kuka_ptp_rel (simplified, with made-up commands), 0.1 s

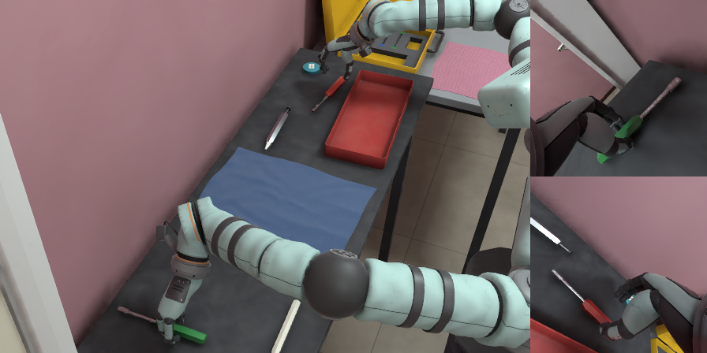R joints 119 90 -106 86 106 -56 47, 647 -437 60, 0 0 -100, 99 -14 0, 45, tips 13 10 105, 18 68 105, 4 69 105. L joints 121 57 -116 67 124 -109 157, 658 369 13, 0 0 -100, 4 -100 0, 16, tips 13 -22 105, 18 -51 106, 4 -51 106. Torso joints 115. Base. Camera 256 923 978, 29 -68 -67, -92 -40 1

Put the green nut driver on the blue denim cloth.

R: PTP_REL {A1 0.04, A2 0.11, A3 0.00, A4 0.12, A5 -0.04, A6 -0.01, A7 0.03}
R: GRIP(45.8)
L: PTP_REL {A1 0.90, A2 0.33, A3 0.00, A4 0.12, A5 0.69, A6 -0.99, A7 0.02}
L: GRIP(0.0)
L: SET_thumb({thumb_x 0.5, thumb_y -6.7, thumb_z -1.7})
L: SET_index({index_x -0.5, index_y 4.2, index_z -1.3})
L: SET_middle({middle_x 0.0, middle_y 1.0, middle_z -0.9})
